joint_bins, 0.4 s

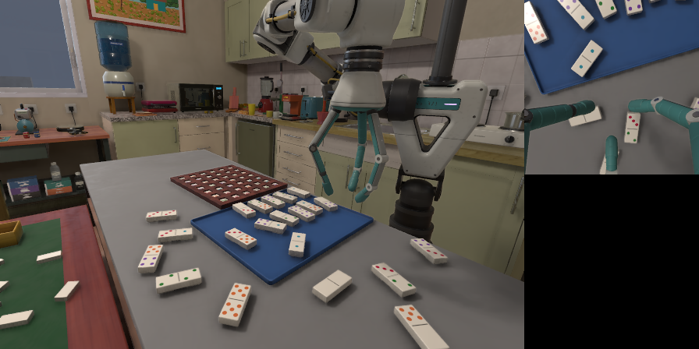R joints -48 147 61 89 -61 83 109, 566 -105 158, -1 0 -100, -47 88 0, 48, tips 0 -30 200, 26 15 200, -26 15 200. Torso joints 241. Base. Camera 1035 11 330, -80 -52 -30, -55 84 2

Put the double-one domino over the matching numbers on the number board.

153 128 113 140 138 118 129 69 128 128 128 128 128 128 128 128 128 99 128 128 128
